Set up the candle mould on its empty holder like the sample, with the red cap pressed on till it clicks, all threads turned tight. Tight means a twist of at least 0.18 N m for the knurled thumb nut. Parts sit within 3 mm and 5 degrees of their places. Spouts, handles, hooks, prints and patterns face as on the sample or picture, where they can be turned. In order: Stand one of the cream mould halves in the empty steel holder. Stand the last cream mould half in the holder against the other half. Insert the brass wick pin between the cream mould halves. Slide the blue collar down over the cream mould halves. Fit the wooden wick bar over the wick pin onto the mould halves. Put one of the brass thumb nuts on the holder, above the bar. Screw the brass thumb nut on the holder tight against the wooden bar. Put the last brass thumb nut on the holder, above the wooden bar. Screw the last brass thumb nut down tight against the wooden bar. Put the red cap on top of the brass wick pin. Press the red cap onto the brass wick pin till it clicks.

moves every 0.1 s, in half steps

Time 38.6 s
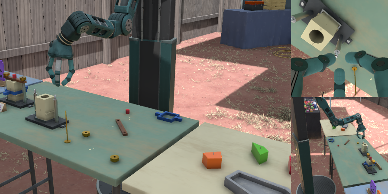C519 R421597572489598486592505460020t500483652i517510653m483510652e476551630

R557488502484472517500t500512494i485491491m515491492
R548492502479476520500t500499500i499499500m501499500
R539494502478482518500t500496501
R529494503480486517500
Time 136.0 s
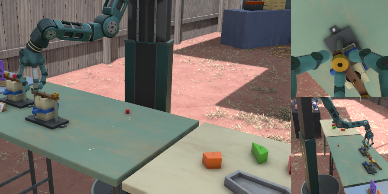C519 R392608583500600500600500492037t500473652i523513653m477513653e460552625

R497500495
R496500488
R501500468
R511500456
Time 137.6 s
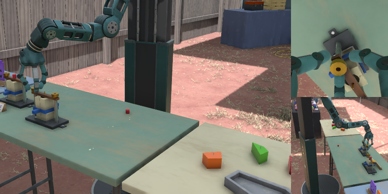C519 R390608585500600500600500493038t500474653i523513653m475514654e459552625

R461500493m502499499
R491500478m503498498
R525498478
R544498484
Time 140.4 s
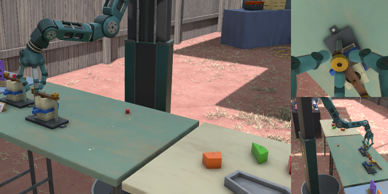C519 R392608584500600500600500492037t500473652i523513653m477514652e460552625

Rt500503500i497499500m502499500
Rt500505500i496497500m503498500
R500500500
Rt500505500i495497500m503498500
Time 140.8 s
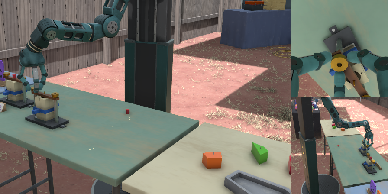C519 R392608584500600500600500492030t500477652i520511653m479512652e460552625

Rt500505500i495497500m503498500
Rt500505500i495497500m503498500
Rt500499500i500500499m504498501
Rt500502499i497498499m501500500
Rt500515493i482489489m516491491
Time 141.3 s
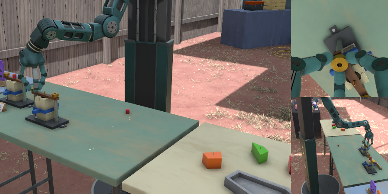C519 R392608584500600500600500492025t500479653i518510653m482511653e460552625

Rt500525487i470482480m527484481
Rt500525486i469482478m528484480
hold
Rt500525486i468481476m528484480
Rt500528483i465479472m532482476
Rt500530480i462478467m535480471
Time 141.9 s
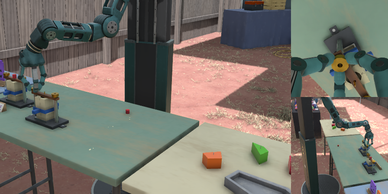C519 R392608583500600500600500492020t500483652i516509652m484509651e460552625

R500498500500506500500t500532479i460477465m536479470
R501498502500534500500
R501498502500566500500t500529481i462478468m533481473
R501498502500584500500t500524486i468481476m528484480
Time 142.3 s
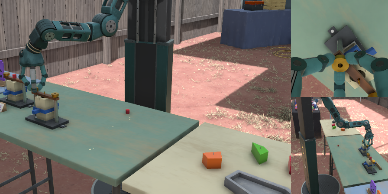C519 R392608584500600500595500470020t500483651i516509652m484509651e458550622

R502498499500588500500t500527484i465479472m531483477
R502498499500588500500t500530481i462477467m534481472
R502498499500590500500t500531479i460476465m536480470
R502498499500590500500m535480470
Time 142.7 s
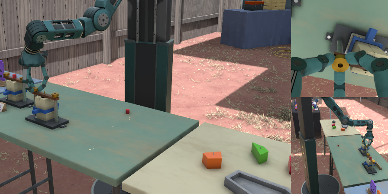C519 R392608584500600500560500420020t500483651i516509652m484509651e450542614

R502498499500590500500i460476465
R501498497500588500500t500531480i460476466
R497498495498584501500
R494498497498558501500t500529481i464478467m539479468
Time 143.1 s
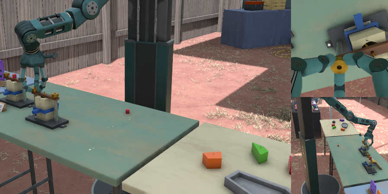C519 R393608584500600500504500400019t500484651i513508651m481511651e440530607

R491498496500528500500
hold
hold
hold
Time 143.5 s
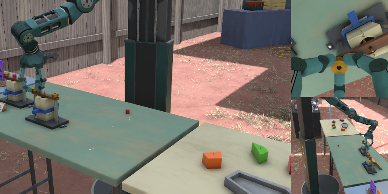C519 R393608584501600501495501400019t500484651i513508651m481511651e437525605

Rt500524486i470483476m534481476
Rt500510496i487493493m514492494
R492498497t500499500i500500501m500500501
R492498497t500499500i501500500m499500500
Rt500499499i501500499m499501499
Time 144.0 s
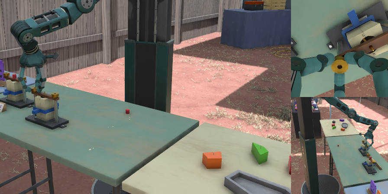C519 R393608584501600501493501400024t500482651i516509653m479512652e437526605

Rt500498499i500500498m499501499
Rt500495500i503502499m496502500
Rt500494501i506504499m496503500
Rt500494502i507504500m497502501
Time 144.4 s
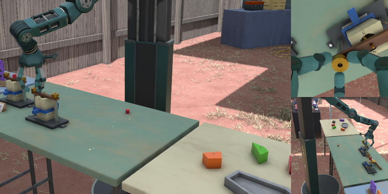C519 R392608584500600501492501400034t500477651i521512652m476514652e437525605

Rt500496501i505503500m500500501
Ri502501501
Ri499500500m502499500
hold
hold
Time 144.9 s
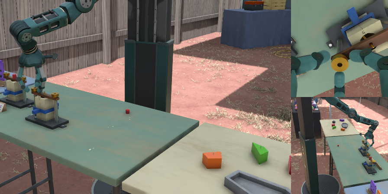C519 R392608584500600500492500400037t500474652i524514652m477514653e437525605

R502482499498498501500t500504500i496498500m504498499
R504466500497492504500m504498500
R517470502495482507500
R529486503490472512500t500506497i492495496m509495496
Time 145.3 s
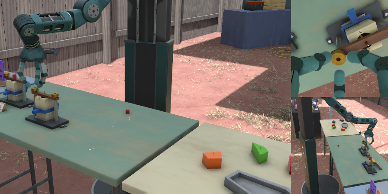C519 R393603583497600497501497400029t500478652i520512652m480511653e443534610

R536496504489466514500t500500501i499499500m501499500
R547502505490458519500t500504499i494496498m507496497
R560506507488452524500t500509497i489494495m511493495
R582512514487446527500t500498501i502501502m497502502
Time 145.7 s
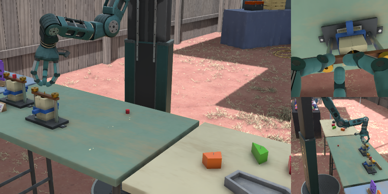C519 R404603584485598486532492406010t500485650i511506648m490506648e461551621

R597512517490446528500t500495502m493504503
R608516521493448526500
R614520524496452522500i504502501
R614524524501456515500
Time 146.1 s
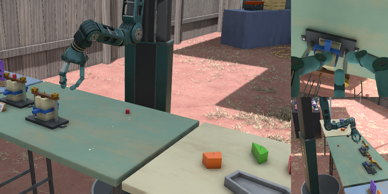C519 R426607589475594475565497424027t500478652i519511653m481511652e484561642

R611524523505458509500
R610528524508460503500
R611530523512462498500
R611530523518462495500
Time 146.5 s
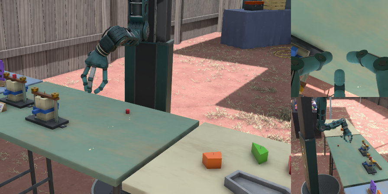C519 R449612594480595475584503445028t500478653i519511652m481511652e493561660

R611532523522462491500
R609534522525464487500
R606538522527464483500
R597542517527468483500
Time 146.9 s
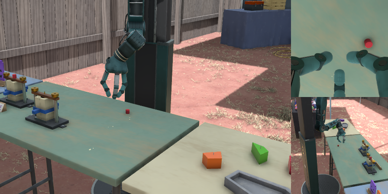C519 R472620599492599489595504470028t500478653i519511652m481511652e490560666

R584544515524472485500
R562544511517480489500
R538544507510488493500
R517530502504496495500
